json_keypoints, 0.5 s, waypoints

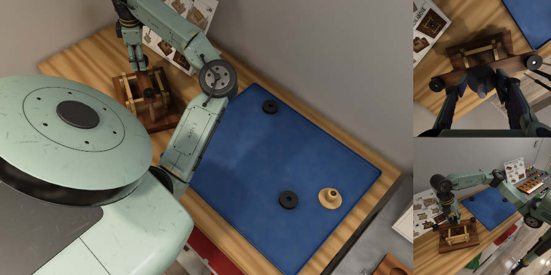R 538 419 224, 2 0 -100, -66 -75 -1, 56. Base. Camera 54 -348 1046, 42 39 -82, 70 -71 2
{"arm": {"points": [535.5, 419.8, 344.1, 563.2, 447.6, 224.6, 513.2, 390.9, 223.7]}, "base": [0.0, 0.0, 0.000]}

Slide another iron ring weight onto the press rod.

{"arm": {"points": [535.7, 419.8, 344.7, 569.1, 454.1, 225.2, 507.8, 384.4, 224.2]}, "base": [-0.6, 0.0, 0.001]}
